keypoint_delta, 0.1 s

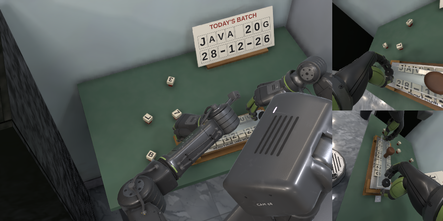R 252 1062 734, 2 100 1, -100 2 5, 42, tips 15 17 125, 24 74 125, 6 74 126, -10 40 65, -21 39 59. L 22 1065 662, -1 100 0, 84 0 -54, 24, tips 16 -28 124, 24 -66 125, 6 -67 125, -10 -40 61, -21 -40 55. Base. Camera 1130, -4 81 58, 100 5 0

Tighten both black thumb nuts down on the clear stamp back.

R493500503504500495496501505t500499500i500503500m500503500r500500501l500500500 L500501500486499508514499491t501487497i499505499m500506498r499499500l500499499 B500500500
